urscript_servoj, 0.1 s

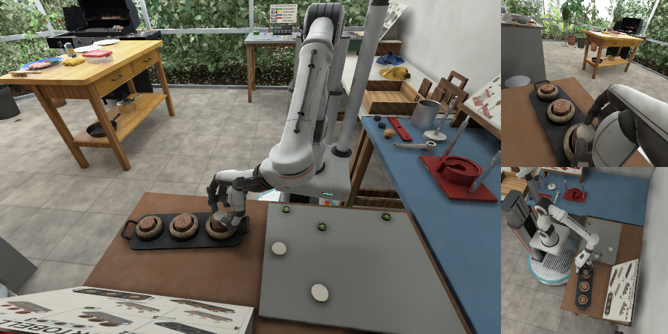R joints 4 5 118 -72 84 133, 507 -216 57, 32 -29 -90, -64 -76 1, 16, tips 24 39 155, 24 91 157, 9 62 94, -14 60 84, -30 58 76. Torso joints 340. Camera 890 -6 580, -75 -22 -63, -25 97 -3
servoj([0.0646, 0.0957, 2.0657, -1.2512, 1.4694, 2.3191])
rq_move(225)
set_thumb([0.024, 0.039, 0.155])
set_index([0.024, 0.091, 0.157])
set_middle([0.009, 0.062, 0.094])
set_ring([-0.014, 0.060, 0.084])
set_little([-0.030, 0.058, 0.076])
set_torso([0.340])

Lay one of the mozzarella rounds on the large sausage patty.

rq_move(252)
set_thumb([0.024, 0.042, 0.154])
set_index([0.025, 0.088, 0.156])
set_middle([0.009, 0.063, 0.094])
set_ring([-0.014, 0.060, 0.083])
set_little([-0.030, 0.058, 0.075])
